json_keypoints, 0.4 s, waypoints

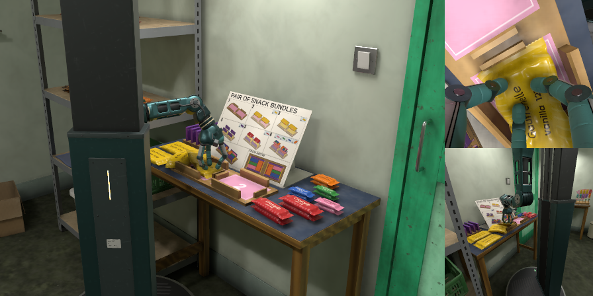R 155 -306 43, 0 0 -100, 27 96 0, 35, tips 0 -25 152, 23 13 152, -23 13 152. Base. Camera -1532 -385 730, 94 2 -34, 2 -100 1
{"arm": {"points": [155.7, -305.5, 162.6, 147.9, -332.0, 42.6, 163.0, -279.0, 42.5], "thumb": [0.0, -25.3, 152.5], "index": [22.7, 13.1, 152.3], "middle": [-22.5, 13.0, 152.4]}, "base": [0.0, 0.0, 0.000]}

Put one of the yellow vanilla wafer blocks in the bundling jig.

{"arm": {"points": [156.8, -304.5, 174.5, 146.6, -339.3, 54.5, 166.5, -269.6, 54.5], "thumb": [0.0, -38.3, 152.5], "index": [32.2, 18.8, 153.3], "middle": [-32.1, 18.8, 152.5]}, "base": [0.3, 0.0, 0.000]}
